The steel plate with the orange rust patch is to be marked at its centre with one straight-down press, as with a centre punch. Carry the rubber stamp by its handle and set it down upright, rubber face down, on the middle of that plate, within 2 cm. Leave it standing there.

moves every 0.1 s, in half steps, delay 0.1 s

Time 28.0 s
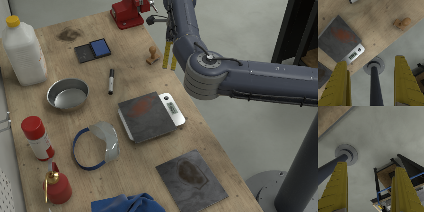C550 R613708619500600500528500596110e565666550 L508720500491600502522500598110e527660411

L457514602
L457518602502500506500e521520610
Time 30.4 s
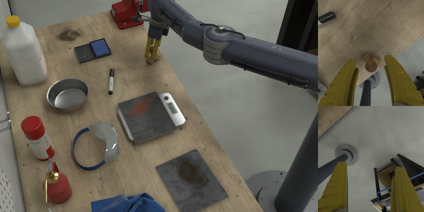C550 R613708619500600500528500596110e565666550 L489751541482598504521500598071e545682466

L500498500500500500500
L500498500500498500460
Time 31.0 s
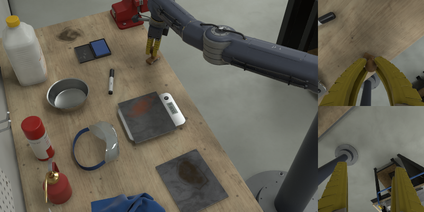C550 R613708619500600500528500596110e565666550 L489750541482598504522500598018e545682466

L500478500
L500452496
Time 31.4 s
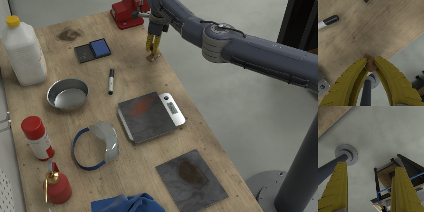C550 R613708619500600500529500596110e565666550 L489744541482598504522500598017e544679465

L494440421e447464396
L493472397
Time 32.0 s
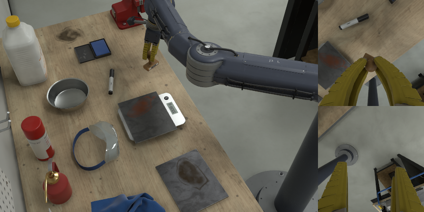C550 R613708619500600500528500596110e565666550 L487734512482598505522499598017e530670432

L493500382e489500386
L492502385e494504388
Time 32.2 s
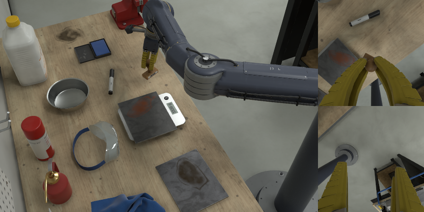C550 R613708619500600500528500596110e565666550 L486734500482598505522499598017e527669419

L492502383e499502390
L492502383e506498392
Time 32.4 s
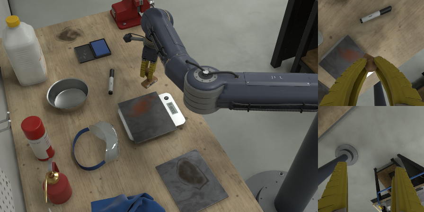C550 R613708619500600500528500596110e565666550 L485734488483598505522499598017e527670407

L493502382e511498394
L494506388e514500402
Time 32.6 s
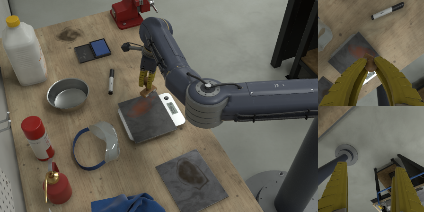C550 R613708619500600500528500596110e565666550 L485734476483598505522499598017e527670396

L495520412e515510425
L496536441
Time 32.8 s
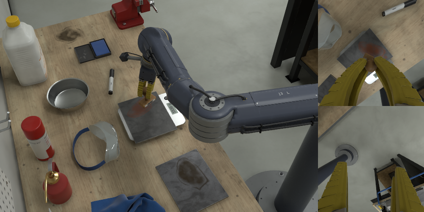C550 R613708619500600500528500596110e565666550 L484735464483598505522499598017e529670385

L499540470
L500532489
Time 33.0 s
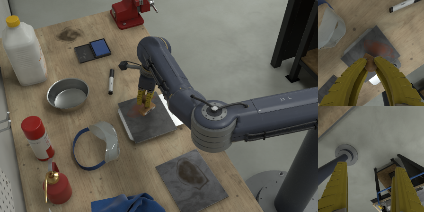C550 R613708619500600500529500596110e565666550 L484740459483599505522499598017e530673379

L499518498
hold
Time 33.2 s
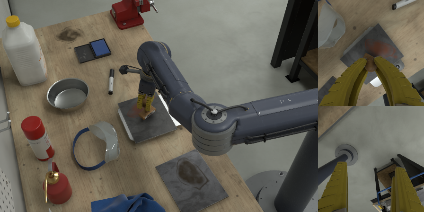C550 R613708619500600500529500596110e565666550 L484742459483598504522499598017e530674378

hold
hold
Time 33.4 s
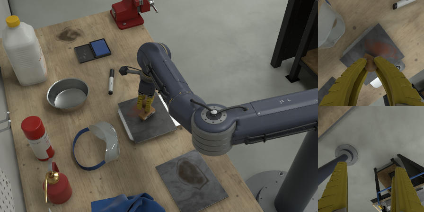C550 R613708619500600500528500596110e565666550 L484742459483598504522499598017e530674379

L501502502
L500506500
L500508500
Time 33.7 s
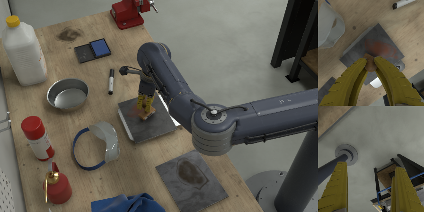C550 R613708619500600500528500596110e565666550 L484743459483598504522499598017e530674379

L500510500
L500508500
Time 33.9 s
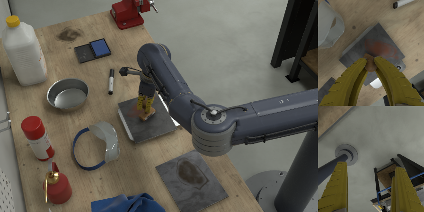C550 R613708619500600500528500596110e565666550 L484744459483598504522499598017e530675379

L500506500
L500506500
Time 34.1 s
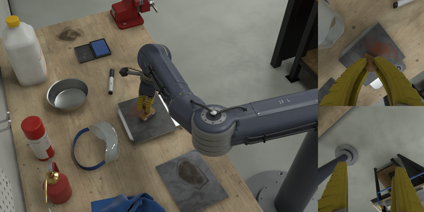C550 R613708619500600500528500596110e565666550 L484744459483598504522499598017e530675379

hold
hold
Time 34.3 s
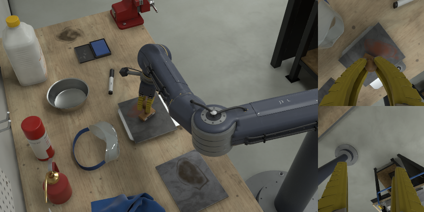C550 R613708619500600500528500596110e565666550 L484744459483598504522499598017e530675379

L500500500
hold
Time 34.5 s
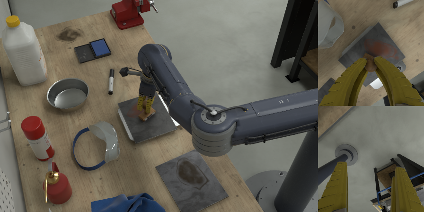C550 R613708619500600500529500596110e565666550 L484744459483598504522500598017e530675379

hold
hold
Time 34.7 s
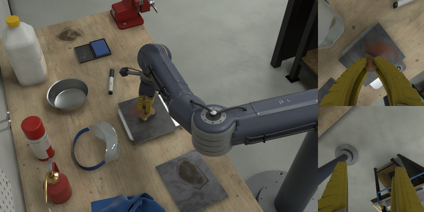C550 R613708619500600500528500596110e565666550 L484744459483598504522499598017e530675379

L500500500500500500539
hold
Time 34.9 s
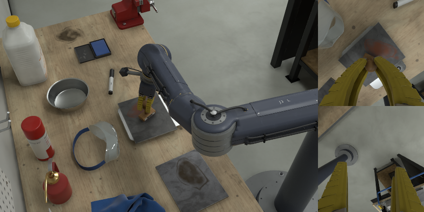C550 R613708619500600500528500596110e565666550 L484744459483598504522500598017e530675379

hold
hold
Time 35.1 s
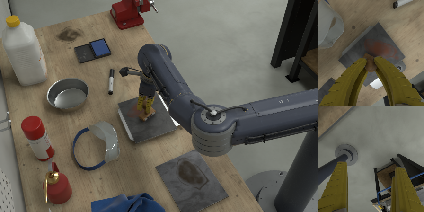C550 R613708619500600500528500596110e565666550 L484744459483598504522500598017e530675379

hold
hold
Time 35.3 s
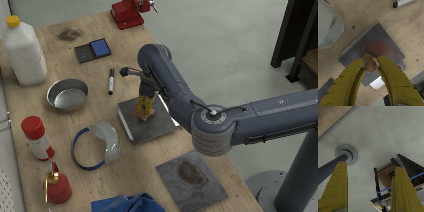C550 R613708619500600500528500596110e565666550 L484744459483598504522500598048e530675379

hold
hold
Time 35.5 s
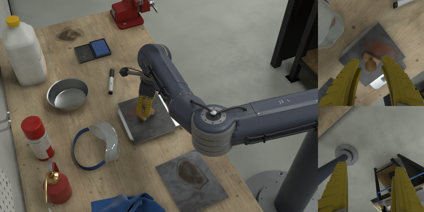C550 R613708619500600500529500596110e565666550 L484744459483598504522499598056e530675379

L500496500500500500513
L502482499
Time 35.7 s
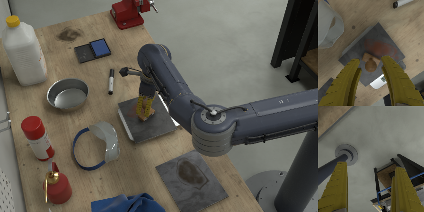C550 R613708619500600500529500596110e565666550 L484744459483598504522499598056e530675379

L502460499499500498518
L504436499
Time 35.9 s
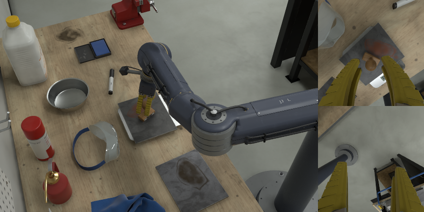C550 R613708619500600500528500596110e565666550 L484742459483598504522499598057e530674379

L504418499500500500518
L504412499
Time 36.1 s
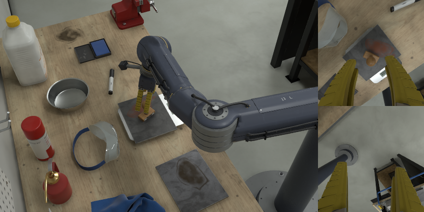C550 R613708619500600500529500596110e565666550 L484734459484599504522500598079e530670378

L504418499
L504436500
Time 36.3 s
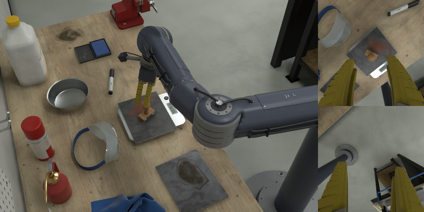C550 R613708619500600500528500596110e565666550 L485723458483598504522499598081e531662377

L503456501
L500480500
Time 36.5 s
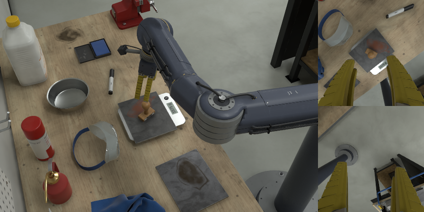C550 R613708619500600500528500596110e565666550 L485719458483598504522499598081e531660377

L500494500500500500503
hold
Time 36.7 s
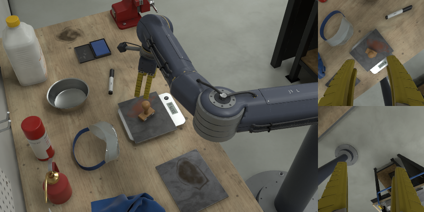C550 R613708619500600500529500596110e565666550 L485718459483599504522499598081e531658378

hold
hold
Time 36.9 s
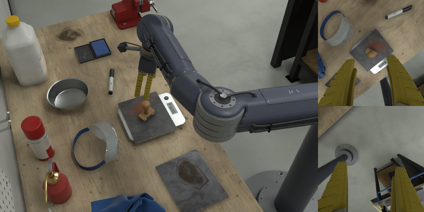C550 R613708619500600500528500596110e565666550 L485717459483598504522499598081e531658377

hold
hold
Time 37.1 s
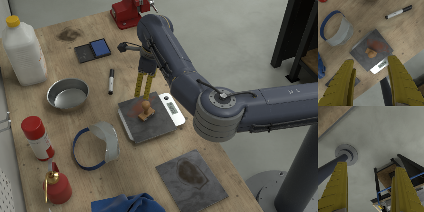C550 R613708619500600500528500596110e565666550 L485717459483598504522499598085e531658377

hold
hold
L500500500500500500497
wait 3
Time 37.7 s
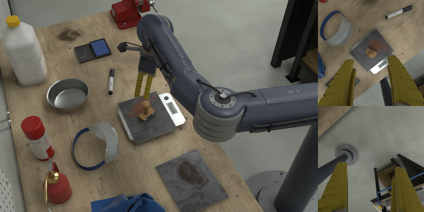C550 R613708619500600500528500596110e565666550 L485717459483598504522499598084e531658377

hold
hold
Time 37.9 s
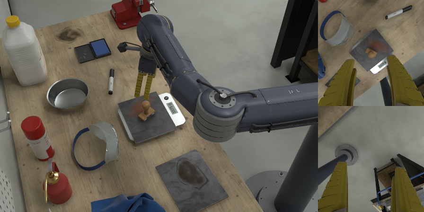C550 R613708619500600500529500596110e565666550 L485717459483598504522499598082e531658377

hold
hold
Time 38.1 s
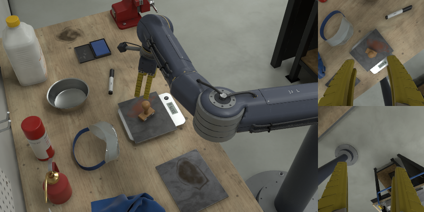C550 R613708619500600500528500596110e565666550 L485717459483598504522499598082e531658377

hold
hold
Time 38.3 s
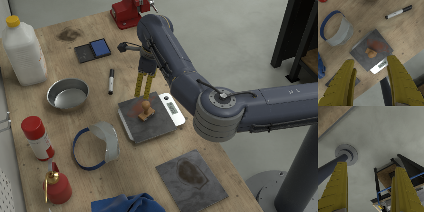C550 R613708619500600500528500596110e565666550 L485717459483598504522499598082e531658377

hold
hold
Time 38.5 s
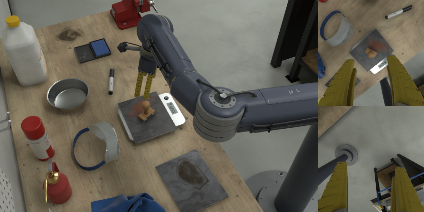C550 R613708619500600500528500596110e565666550 L485717459483598504522499598082e531658377

done
